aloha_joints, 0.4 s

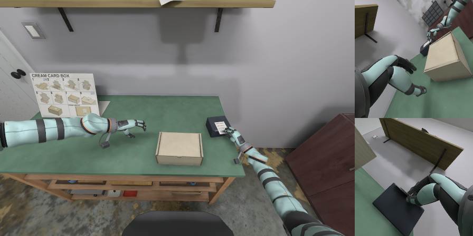R joints 15 23 -6 60 -41 46 40, 556 -269 897, 76 42 -50, 44 24 87, 3, tips 13 31 105, 18 46 106, 3 47 106. L joints 64 73 -87 104 -35 12 105, 474 192 993, 18 -29 -94, -50 79 -35, 49, tips 12 -9 105, 18 -69 105, 4 -70 105. Torso joints 354. Base. Head 1 44. Camera 90 1 1487, 70 1 -72, 1 -100 0
[1.111, 1.281, -1.526, 1.815, -0.613, 0.213, 1.827, 0.60, 0.012, -0.009, 0.105, 0.018, -0.069, 0.105, 0.004, -0.070, 0.105, 0.259, 0.410, -0.103, 1.053, -0.722, 0.801, 0.703, 0.04, 0.013, 0.031, 0.105, 0.018, 0.046, 0.106, 0.003, 0.047, 0.106, 0.354, 0.000, 0.000, 0.000, 0.012, 0.765]

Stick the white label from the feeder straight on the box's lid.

[1.112, 1.279, -1.526, 1.812, -0.613, 0.214, 1.828, 0.60, 0.013, -0.009, 0.105, 0.018, -0.070, 0.105, 0.004, -0.070, 0.106, 0.262, 0.409, -0.104, 1.047, -0.723, 0.802, 0.702, 0.01, 0.014, 0.045, 0.099, 0.017, 0.034, 0.102, 0.003, 0.040, 0.103, 0.354, 0.000, 0.000, 0.000, 0.012, 0.765]
